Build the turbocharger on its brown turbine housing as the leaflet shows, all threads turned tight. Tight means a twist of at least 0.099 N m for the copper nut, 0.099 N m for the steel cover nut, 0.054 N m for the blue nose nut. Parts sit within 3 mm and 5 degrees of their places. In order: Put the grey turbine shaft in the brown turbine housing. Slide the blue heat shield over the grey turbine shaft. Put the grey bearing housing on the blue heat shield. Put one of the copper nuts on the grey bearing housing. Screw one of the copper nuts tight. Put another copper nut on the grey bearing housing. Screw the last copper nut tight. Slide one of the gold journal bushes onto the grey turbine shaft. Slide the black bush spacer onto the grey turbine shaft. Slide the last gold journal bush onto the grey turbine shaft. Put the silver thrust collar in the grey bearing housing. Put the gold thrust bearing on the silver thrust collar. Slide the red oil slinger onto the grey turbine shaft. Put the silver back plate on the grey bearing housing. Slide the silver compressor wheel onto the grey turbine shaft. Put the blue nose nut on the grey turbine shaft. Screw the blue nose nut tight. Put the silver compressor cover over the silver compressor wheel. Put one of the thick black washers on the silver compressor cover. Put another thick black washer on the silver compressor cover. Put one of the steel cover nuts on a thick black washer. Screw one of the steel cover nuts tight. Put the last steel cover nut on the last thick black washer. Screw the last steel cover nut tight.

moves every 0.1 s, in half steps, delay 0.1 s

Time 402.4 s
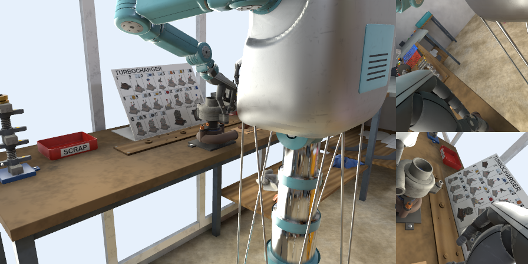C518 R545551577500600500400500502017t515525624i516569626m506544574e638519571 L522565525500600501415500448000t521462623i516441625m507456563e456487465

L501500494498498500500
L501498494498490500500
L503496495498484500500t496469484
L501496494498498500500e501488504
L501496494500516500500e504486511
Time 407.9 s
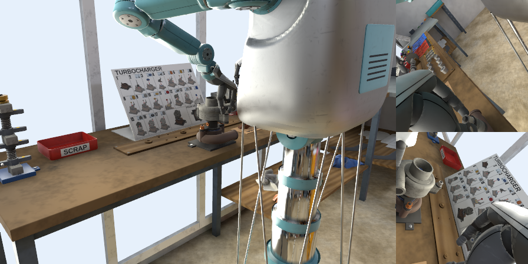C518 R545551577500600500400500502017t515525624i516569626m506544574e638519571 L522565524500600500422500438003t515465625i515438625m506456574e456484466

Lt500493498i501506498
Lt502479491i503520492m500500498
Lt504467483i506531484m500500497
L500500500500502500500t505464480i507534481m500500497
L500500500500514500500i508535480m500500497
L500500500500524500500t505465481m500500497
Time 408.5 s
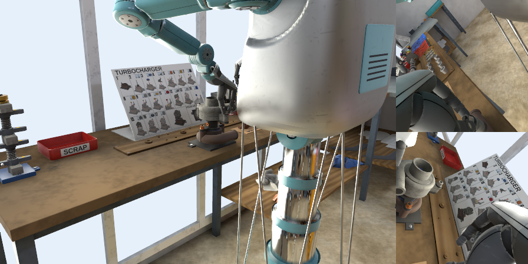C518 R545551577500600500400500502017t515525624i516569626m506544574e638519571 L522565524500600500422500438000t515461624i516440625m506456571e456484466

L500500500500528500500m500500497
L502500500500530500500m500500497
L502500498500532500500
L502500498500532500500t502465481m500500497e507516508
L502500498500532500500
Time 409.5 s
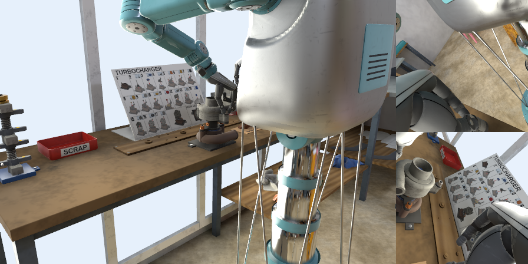C518 R544551577500600500400500502017t515525624i516569626m506544574e638519571 L522565525500600500402500478000t521461624i516441625m507456564e459488470

L503498495500498500500
L503498495500488500500
L503496495500484500500
L503496497500502502500
L503496497498520502500
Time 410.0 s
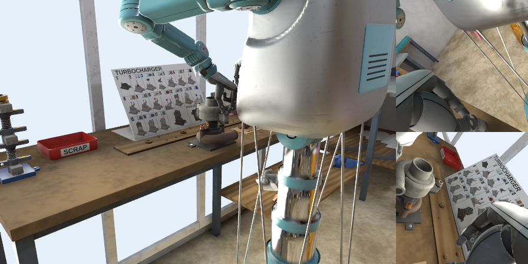C518 R544551577500600500400500502017t515525624i516569626m506544574e638519571 L522565524500600500404501471000t519461624i516440625m507455563e458487470

L503496497498520500500t497465481i508536479
hold
hold
hold
L503496495500492500500t495465481
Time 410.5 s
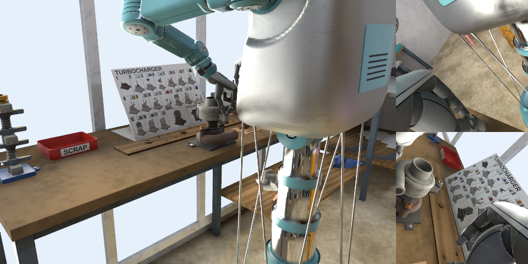C518 R544551577500600500400500502017t515525624i516569626m506544574e638519571 L522565525500600500402500481000t520461624i516441625m507455563e459488470

L503496495500484500500e495480497
L503496497500494500500
L503496497500510500500
L503496497500520500500
L503496497500520500500
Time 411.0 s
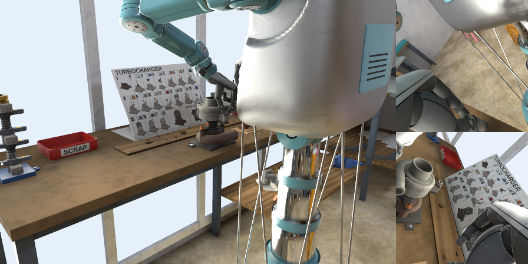C518 R545551577500600500400500502017t515525624i516569626m506544574e638519571 L522565524501600500403501478000t519461624i516441625m507455563e459487470

L503496497498512500500t494465481i507536479
L503496497498506502500
hold
L498496508504500501500i505530482
L503496513t506468482i504520488
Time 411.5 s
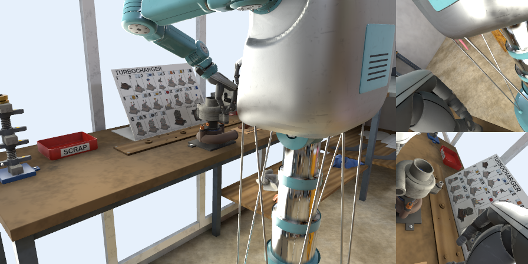C518 R544550576500600500400500502017t515525624i516569626m506544574e638519571 L521565522500600499401500487000t513457622i519454620m507455563e459488471

Lt507469483
Lt507470484i503519488
Lt505479490i502511493m500501502
Lt504499498i499494501m500500506
Lt502513502i497481505m500503508
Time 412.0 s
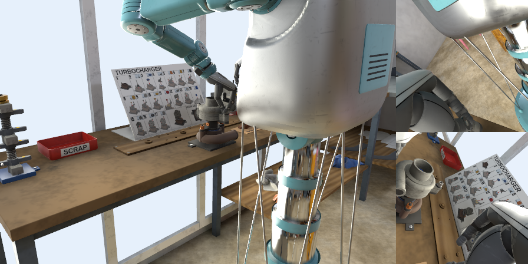C518 R544551577500600500400500502017t515525624i516569626m506544574e638519571 L521565522500600499401500487000t513457623i519455621m507455563e459488471

Lt501514502i497480505m499501509
Li496478506
Li495474506
Li495471506
Li494468506
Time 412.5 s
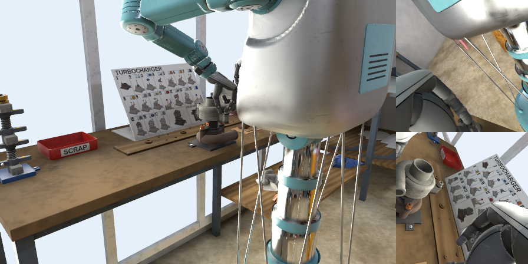C518 R544551577500600500400500502017t515525624i516569626m506544574e638519571 L521565522500600499401500488001t515471624i518452620m506457574e459488471

Li494469505
Li494467505
Li494465504
L509502516502496500500i493464503
L509502516502490500500i493462503
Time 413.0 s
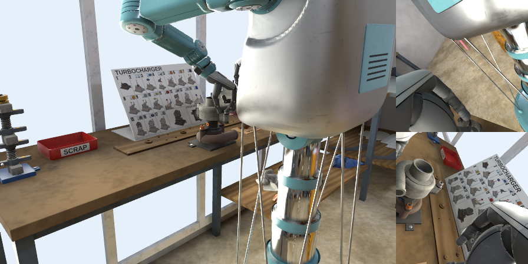C518 R544551577500600500400500502017t515525624i516569626m506544574e638519571 L521565522500600499401500488005t515471625i517445623m506457574e459488470

L510504519502480500500i493461502
L510504519504472501500i492459502
L510506519504468501500i492457501
L510506521502470500500i492456501
L506506511500476500500i498491499
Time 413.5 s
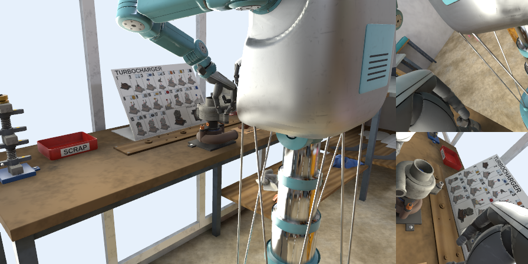C518 R545551577500600500400500502017t515525624i516569626m506544574e638519571 L522565523500600500405500468023t515472625i512411626m506457574e458485469

Li503523501
Li504529501
L498500500500498500500i503521499
Li501511499
hold
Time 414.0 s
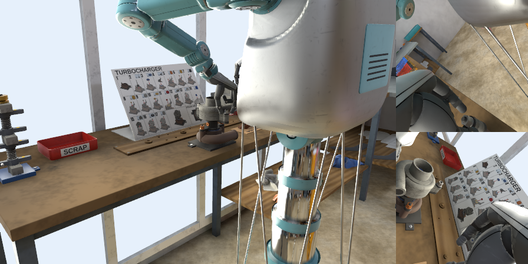C518 R545551577500600500400500502017t515525624i516569626m506544574e638519571 L522565524501600500408501460013t515472625i515430626m506457574e457484469

L500500498500498500500t500499500i500503500e501490504
L498500500500486502500t500495499i501506499
L500500502500472502500t500499500i500501500
L500500500500464500500e498480500
L500500498500466500500e493506486
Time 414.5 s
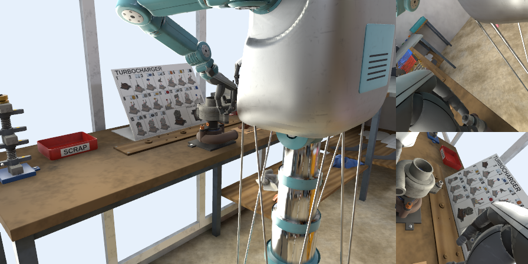C518 R545551577500600500400500502017t515525624i516569626m506544574e638518571 L522565524500600500413499451007t515469624i516437625m506457574e458480470

L500500500500478500500
Lt500501500
hold
Lt500497500i500504500
Lt500495500i500506500
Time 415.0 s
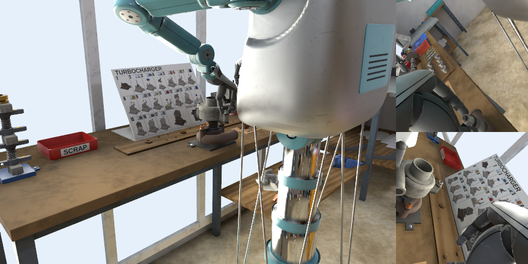C518 R545551577500600500400500502017t515525624i516569626m506544574e638519571 L522565524500600500422500437009t515470624i515436626m506457574e457481468

Lt500495500i500506500
Lt500495500i500502500
Lt500495500i500501499
Lt500495500
Lt501493498i502511497m500500499
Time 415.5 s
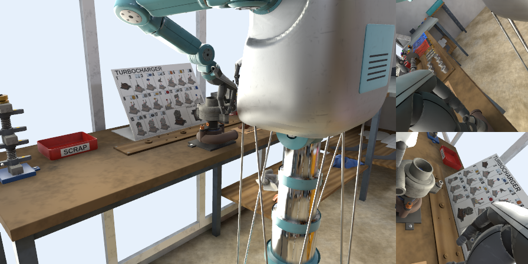C518 R545551577500600500400500502017t515525624i516569626m506544574e638519571 L522565524500600500422500437002t515465625i515439626m506457574e457481468

Lt502480491i504525490m500500497
Lt504468483i507537481
Lt505465481i505538478m501500497
L500498502502502500500i500533480m501500497
L494498507502512500500i504534479m500500497
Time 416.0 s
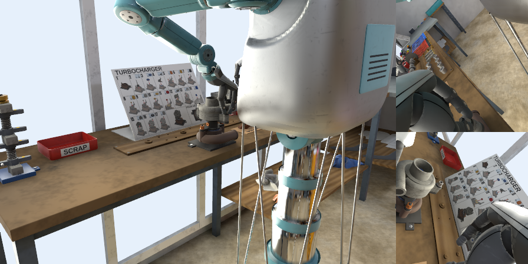C518 R545550577500600500400500502017t515525624i516569626m506544574e638519571 L523566523500600499422500438000t511461623i518444625m507456570e457482468

L492498510502522502500t508467482m500500497
L494498511502528502500m500500497
L494498511502530502500
L494498511502530502500i506535479m500500497
L494498511502530502500
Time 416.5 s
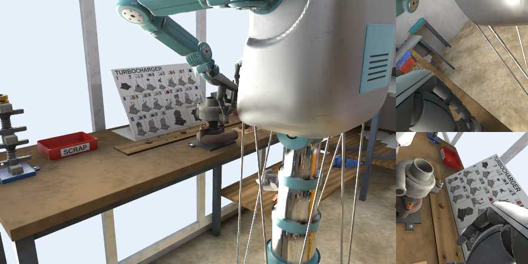C518 R545551577500600500400500502017t515525624i516569626m506544574e638519571 L523566523500600499410500457000t513461623i517444625m507456567e458481470

L496498511502530502500m500500497
L496498509502528500500
L496498509502518500500t502468483m500499498
hold
hold
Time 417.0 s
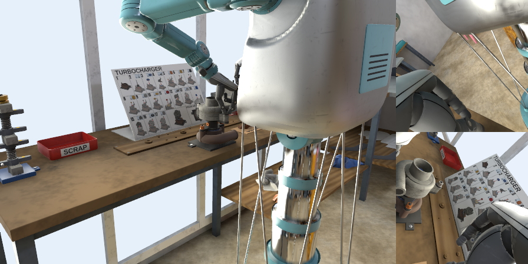C518 R545551577500600500400500502017t515525624i516569626m506544574e638519571 L522566523500600499403500478000t517460623i517444625m507456563e459487470

L496498509502484502500t499476488i505528485e499478504
L496498509502468502500t499491497i501510496
L496498511502462502500t500501500i500499500
L494498511502462500500t501501500i500498500
L496498509502476500500t502501500i500498500
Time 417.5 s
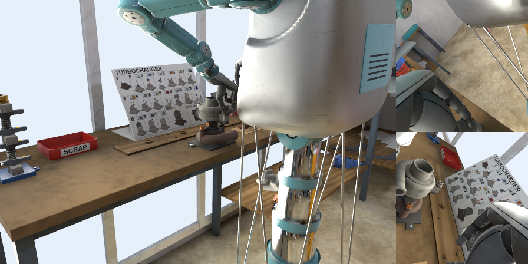C518 R545551577500600500400500502017t515525624i516569626m506544574e638518571 L522566523500600499409499458000t516463624i517443625m507455563e458482470

Lt501501500i499498500
Lt500505500i499495500m500500502
Lt498507500i498495499m500502504
Lt498507500m500501507
Lt498503501i499499500m500500504
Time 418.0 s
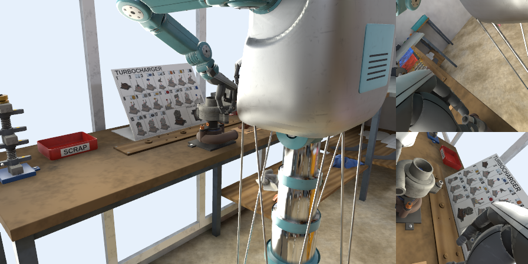C518 R545551577500600500400500502017t515525624i516569626m506544574e638518571 L522565524500600500412500452008t516469624i516436625m507457566e458479471

L500498500m500500502
L500488500m500500502
L496476499500498500500
L485468495500492500500m500500502e491466486
L468466489500482500500m500500502
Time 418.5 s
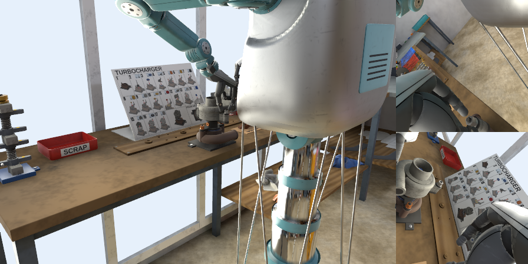C518 R545551577500600500400500502017t515525624i516569626m506544574e638518571 L521562524500600500413500451010t515471625i515435625m507457570e458477470

L443474482500468500500m500500502e472474441
L422482473500458500500m500500502e464494412
L409486468500452500500m499500502e466498401
L407486468500450500500m499500502e476496405
L406486470500450500500
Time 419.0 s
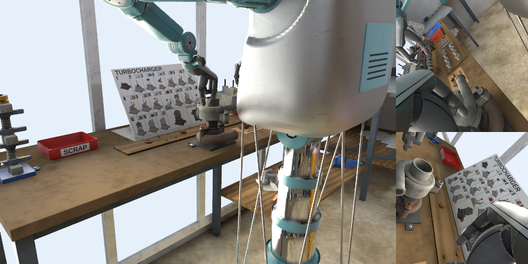C518 R544550577500600500400500502017t515525624i516569626m506544574e638518571 L502556518500600500435500424009t515471625i515435625m506457573e451471453

L406488470500450500500m500499501
L406484470500450500500
L409486468498452500500
L414488473500456500500
L425490478500460500500
